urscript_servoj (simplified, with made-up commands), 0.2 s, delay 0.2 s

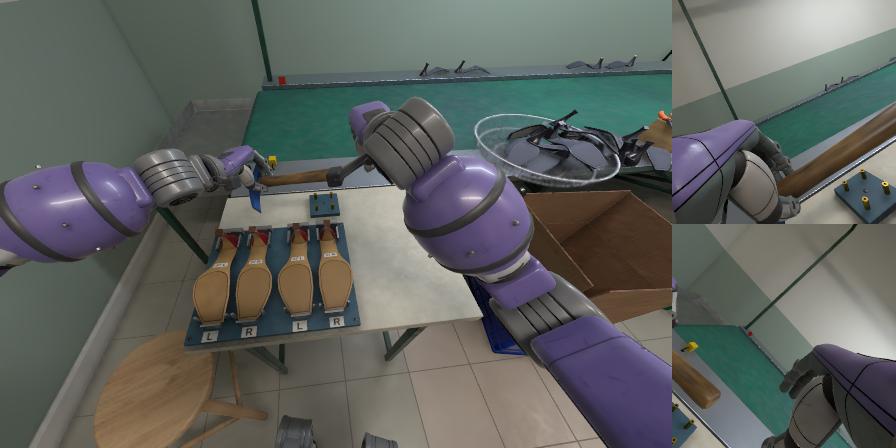R joints 81 12 -47 116 4 -86 29, 589 28 262, 52 -1 -86, 80 37 48, 55, tips 15 12 124, 21 82 126, 4 82 125, -12 83 121. L joints 70 69 -49 117 27 -43 71, 582 259 159, 38 -23 -90, -93 -11 -36, 19, tips 15 -28 124, 25 -62 126, 6 -63 125, -10 -42 56. Torso joints 334. Base. Head 10 50. Camera 188 14 509, 63 11 -77, 17 -98 0
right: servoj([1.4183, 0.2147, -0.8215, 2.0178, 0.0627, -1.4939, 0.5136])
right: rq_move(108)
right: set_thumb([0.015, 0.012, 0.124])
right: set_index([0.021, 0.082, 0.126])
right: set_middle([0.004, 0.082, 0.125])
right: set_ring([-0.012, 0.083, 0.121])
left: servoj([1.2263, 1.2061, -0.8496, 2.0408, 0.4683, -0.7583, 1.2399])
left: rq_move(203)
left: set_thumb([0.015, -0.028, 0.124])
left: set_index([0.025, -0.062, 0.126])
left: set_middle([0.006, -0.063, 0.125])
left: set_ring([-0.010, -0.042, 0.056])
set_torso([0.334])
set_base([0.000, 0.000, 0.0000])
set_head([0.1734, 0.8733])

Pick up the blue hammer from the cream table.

right: servoj([1.4094, 0.2035, -1.0009, 2.0021, -0.0020, -1.2435, 0.4674])
left: servoj([1.2291, 1.2078, -0.8491, 2.0440, 0.4723, -0.7616, 1.2381])
left: rq_move(242)
left: set_thumb([0.018, -0.057, 0.113])
left: set_index([0.022, -0.045, 0.119])
left: set_middle([0.006, -0.049, 0.119])
left: set_ring([-0.010, -0.043, 0.056])
set_base([0.000, 0.000, 0.0001])
set_head([0.1723, 0.8732])
